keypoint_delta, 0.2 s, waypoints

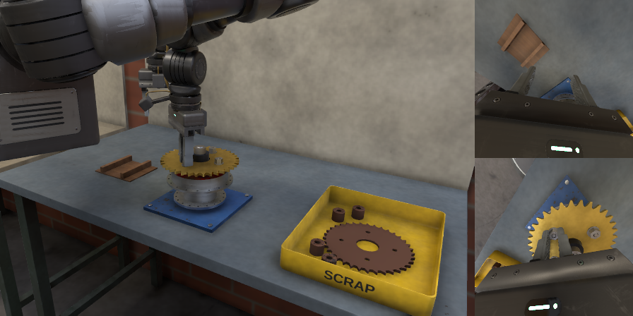R -108 329 830, 0 100 0, -45 0 89, 16. L -212 288 1091, 0 100 0, 100 0 9, 70. Base. Camera 471, 1 36 93, 100 -3 0

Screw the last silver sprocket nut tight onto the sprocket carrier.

R500500500484500513519500489 L500500500 B500500500
